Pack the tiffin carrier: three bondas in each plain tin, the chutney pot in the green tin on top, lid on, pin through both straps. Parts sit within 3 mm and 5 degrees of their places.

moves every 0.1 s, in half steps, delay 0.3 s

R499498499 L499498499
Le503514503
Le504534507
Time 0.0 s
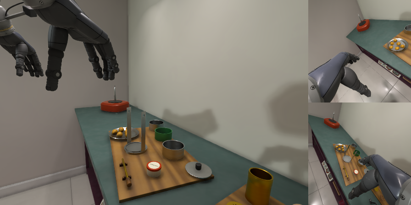C510 R464503326492597522542484589096t515488623i521606624m504606625r487607622l472604602e444519247 L390501386513599501520498402096t515512623i521394624m504394625r487393622l472396602e315443383

Le505546509
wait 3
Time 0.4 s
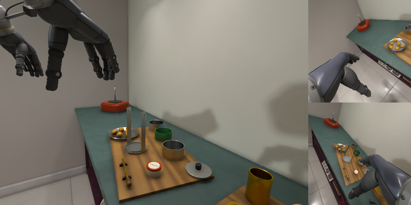C510 R464502326491597522542484589096t515488623i521606624m504606625r487607622l472604602e445518247 L390501386513599501520498402096t515512623i521394624m504394625r487393622l472396602e315446383

L497500497
B503502497
B509508489
B516515479
B524521469
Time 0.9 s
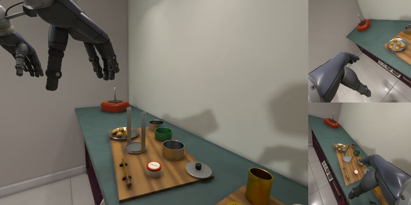C510 R464502326491597522542484589096t515488623i521606624m504606625r487607622l472604602e445518247 L390501386513599501520498402096t515512623i521394624m504394625r487393622l472396602e315450384

B532527460
B538532452
B543536446
B547539442
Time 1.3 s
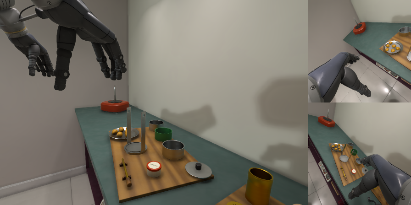C510 R469502327493597523549483586096t515488623i521606624m504606625r487607622l472604602e444518249 L399501392513599500512498401096t515512623i521394624m504394625r487393622l472396602e322450394

B550541438
B552542436
B552542436
B551541437
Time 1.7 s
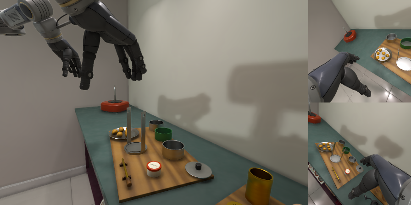C510 R480502331497597523562484576096t515488623i521606624m504606625r487607622l472604602e442518258 L422501407513599498496498400096t515512623i521394624m504394625r487393622l472396602e345450420

B548539440
B544536445
B539532451
B533528458
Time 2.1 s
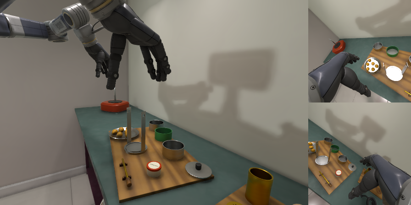C510 R493503333502597523576484563096t515488623i521606624m504606625r487607622l472604602e441518267 L451501418512599495476498403096t515512623i521394624m504394625r487393622l472396602e378450446

B526523467
B519516476
B511509486
hold
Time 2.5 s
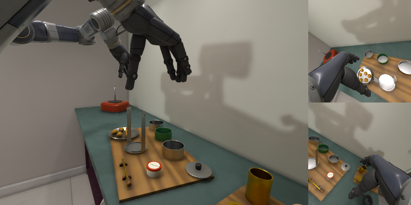C510 R503503332505597523584484551096t515488623i521606624m504606625r487607622l472604602e442518275 L473501422511599493463498407096t515512623i521394624m504394625r487393622l472396602e407450461

hold
hold
hold
hold
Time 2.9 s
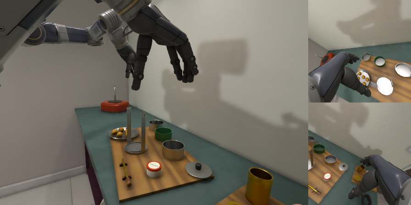C510 R505503331506597523586484548096t515488623i521606624m504606625r487607622l472604602e442519277 L479501423511599493459498409096t515512623i521394624m504394625r487393622l472396602e417450465

hold
R499506501e500506500 L499506501e500506500
R496518498e500520500 L496518498e500522500
R495534497e499536501 L495534497e501536499
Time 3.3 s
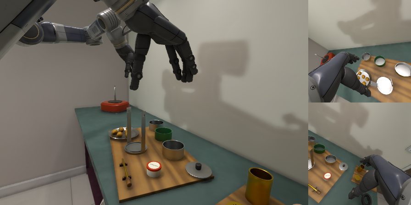C510 R505503331506597523586484548096t515488623i521606624m504606625r487607622l472604602e442518277 L478501422511599493459498409096t515512623i521394624m504394625r487393622l472396602e416450464

R497546497e496544501 L496546498e501546499
R500550500e494546503 L499550501e503548500
R499542501e499542501 L499542501e501542499
R497532500e507536499 L497530500e501536499
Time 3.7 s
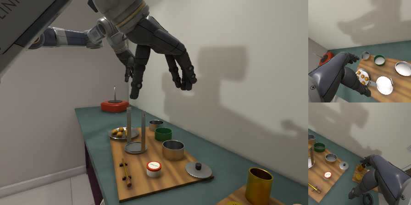C510 R504508331506597523586484548096t515488623i521606624m504606625r487607622l472604602e442523277 L478507422511599493459498409096t515512623i521394624m504394625r487393622l472396602e416454465

R496518498e511524498 L497516500e500526497
R497504500
hold
hold
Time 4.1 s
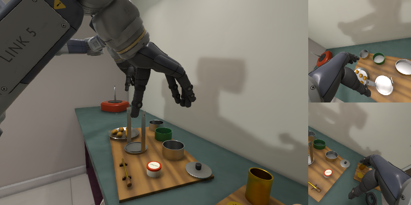C510 R505517331506597523586484548096t515488623i521606624m504606625r487607622l472604602e442532278 L478516422511599493459498409096t515512623i521394624m504394625r487393622l472396602e416464465

hold
hold
L499500499m500501500
Li498500500m500515500r500508501l500501501
Li496500500m500547485r500538496l502520507
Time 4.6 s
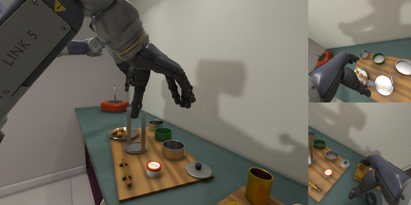C510 R505517331506597523586484548096t515488623i521606624m504606625r487607622l472604602e443533277 L478516422511599493459498409096t515512623i521394624m504394625r487393622l472396602e416465465

Li495500500m501555465r502563471l505552498
Lm502541453r502553450l507562471
Li498500500m502517465r502525452l505540452
Lr501504474l502513464
Ll500500483
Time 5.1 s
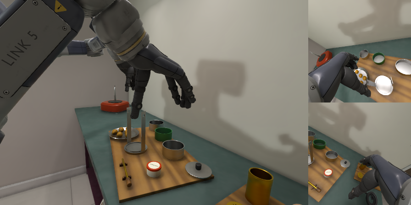C510 R505517331506597523586484548096t515488623i521606624m504606625r487607622l472604602e443533277 L478516422511599493459498409080t515512623i517394624m504440610r487435615l474421609e416465465

Lr500500498
L497506503503504500500t500492501i500508501r500500498l500499497
L494516508507510505500t500488501i500511501
L491524514512516508500t500487501i500512501
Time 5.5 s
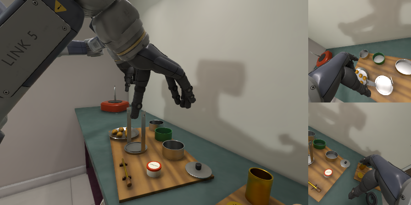C510 R505517331506597523586484548096t515488623i521606624m504606625r487607622l472604602e443533277 L478516422511599493459498409072t515512623i515395624m506457575r490460568l478462563e416465465

L491528516515522511500t500487500i500513500
L489530518518524511500t500487500i500514500
L489532518519524512500t500487500i500512500
L488530516519524512500t500498500i500502500m500500499e499490499
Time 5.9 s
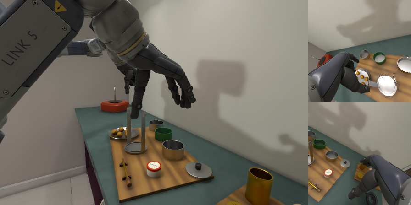C510 R505517331506597523586484548096t515488623i521606624m504606625r487607622l472604602e443533277 L478519424508600497453501412055t515501624i515406625m506457575r490460566l478461560e416465465

L488530516519526512500t500494500i500505500m500500498r500500499l501500499
L489530518521526511500t500497500m500500499r500499500l501500500
L489530518519526510500
L488532516518524511500t500501500i500501500m500500501r500500501
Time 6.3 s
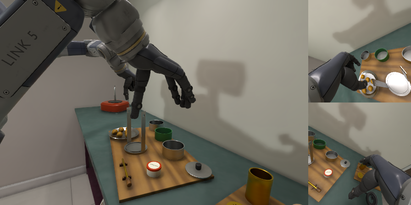C510 R505517331506597523586484548096t515488623i521606624m504606625r487607622l472604602e443533277 L475526428499599511437508423034t515487624i515420625m506457575r490460566l478461560e414465466

L486534518519524512500t500496500i500505500m500499500r500500499l500500499
L486534518521526511500t500498500i500501500m500500501r500501500l500501500
L488536519521526511500t500496500i500503500m499500500l500500499e503496497
L486540520521524511500t500499500i500498500m500500501r500500501l500500501e503498500
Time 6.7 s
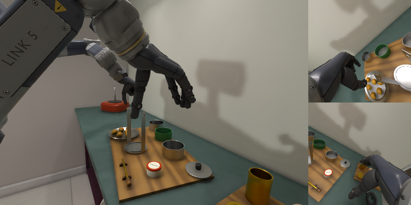C510 R505517331506597523586484548096t515488623i521606624m504606625r487607622l472604602e443533277 L473533433494596526423512438030t515485624i516423625m506457574r490459566l479461560e414464466

L486542520519524510500e504504499
L485546522518524511500t500501500e503508500
L484552525521524511500e507512499
L486558526521526511500
